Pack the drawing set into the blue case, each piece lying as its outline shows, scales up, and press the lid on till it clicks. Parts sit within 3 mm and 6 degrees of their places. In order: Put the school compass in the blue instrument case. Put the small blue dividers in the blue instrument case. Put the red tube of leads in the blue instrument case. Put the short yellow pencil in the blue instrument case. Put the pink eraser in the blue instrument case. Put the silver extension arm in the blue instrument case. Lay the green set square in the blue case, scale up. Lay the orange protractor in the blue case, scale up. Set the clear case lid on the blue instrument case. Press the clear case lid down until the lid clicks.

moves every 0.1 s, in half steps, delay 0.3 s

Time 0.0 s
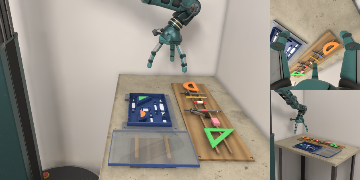C524 R538578492500600500598500519148t500416653i573542653m427542653e496495480

hold
R499500502
R497504505501496498500
R494510515502488496500
R491516527505480496500
R484520539505474494500
R476526546505466494500
R468530553506458492500
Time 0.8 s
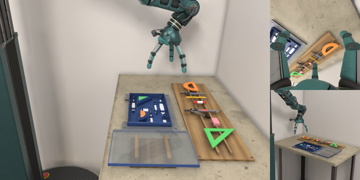C524 R537579494502600501597498525148t500416653i573542653m427542653e494498481

R460530558507452490500
R448530561507448490500
R437530560506442492500
R427528557506438492500
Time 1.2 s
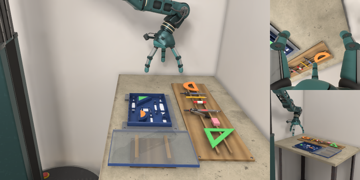C524 R532585505506600507586492550148t500416653i573542653m427542653e484507486

R418526552506434492500
R407522544505430494500
R400514531503428495500
R398508519501430494500
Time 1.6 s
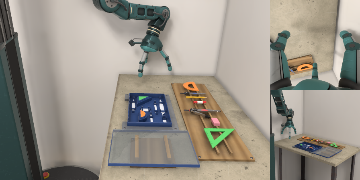C524 R518591518507599515555484582148t500416653i573542653m427542653e467518489

R396502504498430495500
R397496489496432495500
R405490475493436496500
R414486466491440495500
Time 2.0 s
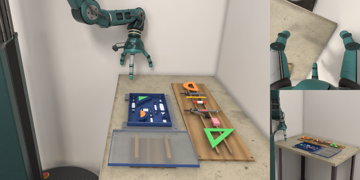C524 R496594524502598519505481598148t500416653i573542653m427542653e447528482

R422480459490444497500
R431476455490448497500
R442474451490454497500
R453474453490460497500
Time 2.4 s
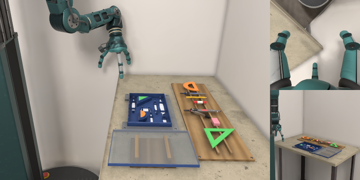C524 R476591518499599513459488590148t500416653i573542653m427542653e432532469

R463474458491466495500
R472478463493470496500
R480482469494478499500
R485486476494484499500
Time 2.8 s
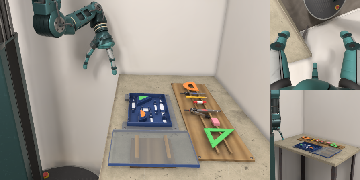C524 R464585508498600505431495573148t500416653i573542653m427542653e425533456

R491490486496490498500
hold
hold
R500500500
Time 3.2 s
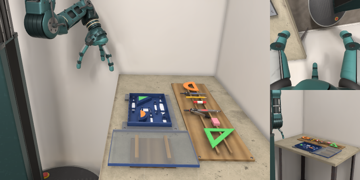C524 R460582501500600500421500561148t500416653i573542653m427542653e423532450

B501500497
B503500489
B505500478
B507500467
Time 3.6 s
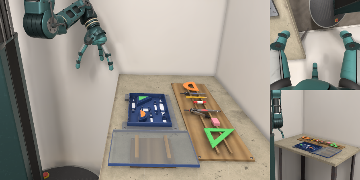C524 R460581501500600500420500561148t500416653i573542653m427542653e423532450

B510500457
R503500499 B513499448
B514499441
B515499435
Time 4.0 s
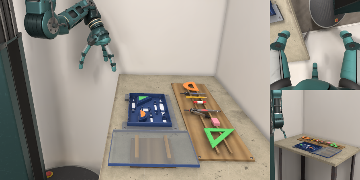C524 R466581497500600500426500568148t500416653i573542653m427542653e426532449

B517499430
B518499425
B519499421
B519498419
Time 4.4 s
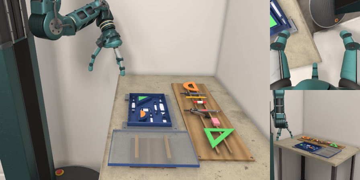C524 R479581485500600500441500580148t500416653i573542653m427542653e430532446

B519498419
B519498421
R498500499 B519499424
B518499427
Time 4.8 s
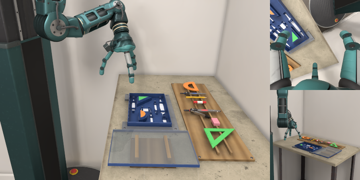C524 R492581468500600500462500592148t500416653i573542653m427542653e435532442

B516499432
B514499438
B513499445
B511499454
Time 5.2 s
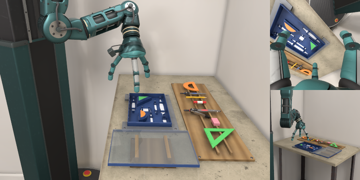C524 R500581450500600500483500599148t500416653i573542653m427542653e438532437

B509499463
B507499473
B504500483
R501500503
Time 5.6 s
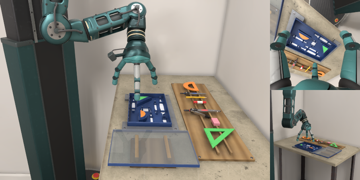C524 R503581437500600500497500600148t500416653i573542653m427542653e440532434

hold
hold
hold
hold
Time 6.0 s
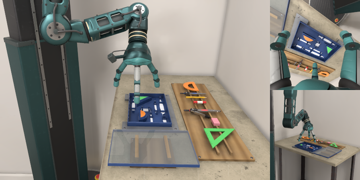C524 R503581435500600500500500600148t500416653i573542653m427542653e440532433

hold
R513500500t500505500i495497500m505497500
R530500502t500511500i491495500m509495500
R557500503t500511500i490494500m510494500
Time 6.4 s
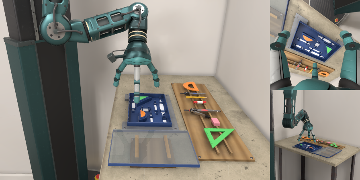C524 R503581435500600500500500600148t500416653i573542653m427542653e440532433

R582500502502500501500t500509500i491495500m509495500
R605500503t500506500i491495500m509495500
R617500505503500499500t500505500i491495500m509495500
R622500505t500506500i491495500m509495500
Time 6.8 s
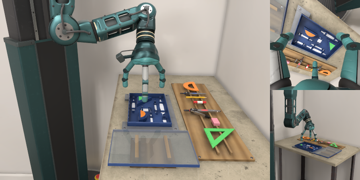C524 R514581435500600501500499600127t500428653i562536653m438536653e451533436

R622502505503502499500t500507500i491495500m509495500
R619510506t500508500i490494500m510494500
R614522506t500508500i490494500m510494500
R595538505501500498500t500508500i490494500m510494500
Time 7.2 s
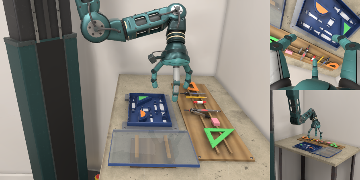C524 R540582436499600502501498600105t500436653i551530653m449530653e476529441

R569550502t500508500i490494500m510494500
R538546502501500498500t500508500i490494500m510494500
R511534501t500508500i489494500m511494500
R500518500t500511500i489494500m511494500
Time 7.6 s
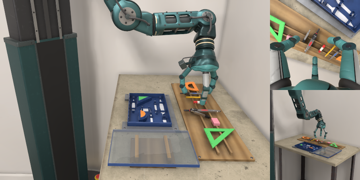C524 R561589437499600503501497600080t500446653i539523653m461523653e497520443

Rt500512500i489494500m511493500
Rt500513500i489493500m511493500
Rt500513499i495497499m506497499
Rt500513499i494497499m506497499
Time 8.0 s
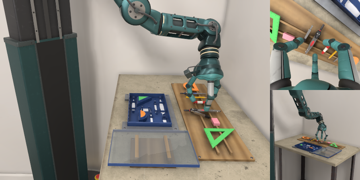C524 R563594437500600504501496600053t500458653i527516653m473516653e500518444

Rt500513500
Rt500505499i491495497m509495497
Rt500501500i499500500m501500500
Rt500503500i500500501
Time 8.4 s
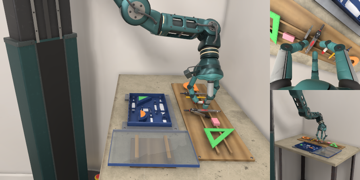C524 R563594437500600503501497600030t500474652i519511652m481511652e500518444

Rt500513495i489493494m511493494
Rt500500501i501501501m499501501
R500502500t500499501
R500510500
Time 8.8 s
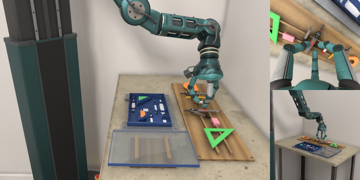C524 R563594437500600503501497600020t500480651i515509651m485509651e500518444

R501518498
R501522498
R500522500
R502518501
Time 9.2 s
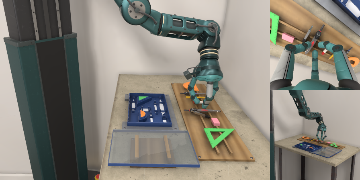C524 R563596437500600503501497600024t500479652i518510653m483510652e501517444

R502512501
R500506500
hold
hold
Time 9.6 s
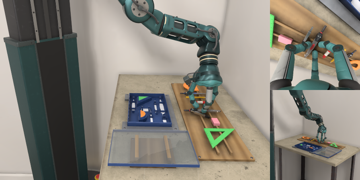C524 R563600437500600503501497600024t500479652i518510653m482510652e503516444

Rt500504500i496498500m504498500
Rt500505500i495497500
Rt500505500m505497500
Rt500499500i495497500m505497500
Rt500499500i495497500m505497500
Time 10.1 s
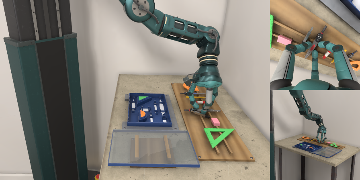C524 R563600437500600503501497600019t500482653i516509653m484509653e503516444

Ri494497499m506497499
Ri494497499m506497499
Ri494497499m506497499
Ri495497499m506497499
